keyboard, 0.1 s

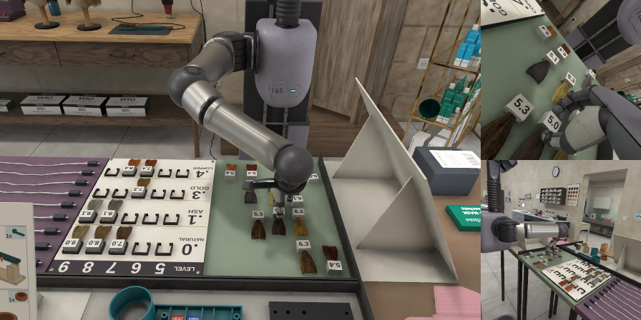R 98 550 581, 0 100 -10, 8 10 99, 27, tips 13 20 104, 20 59 105, 5 59 105, -8 34 56. Base. Camera 1433, 1 58 82, 100 -1 0

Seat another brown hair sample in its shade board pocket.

> x6 thumb 0 1 0 index 0 -2 0 middle 0 -2 0
